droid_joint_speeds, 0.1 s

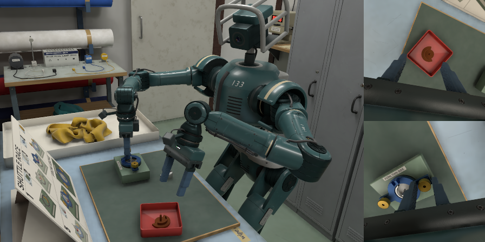R joints 85 25 -81 88 -95 95 85, 493 -82 80, 0 2 -100, -37 -93 -2, 30. L joints 80 60 -66 111 -107 95 55, 495 289 152, 36 5 -93, 14 -99 0, 70. Torso joints 326. Base. Camera 847 957 659, -45 -80 -39, -88 48 3

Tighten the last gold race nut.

[0.03, -0.01, -0.03, -0.05, 0.06, 0.00, -2.13, 0.72, 0.00, 0.00, 0.00, 0.00, 0.00, 0.00, 0.00, 0.36, 0.000, 0.000, 0.000, 0.00]
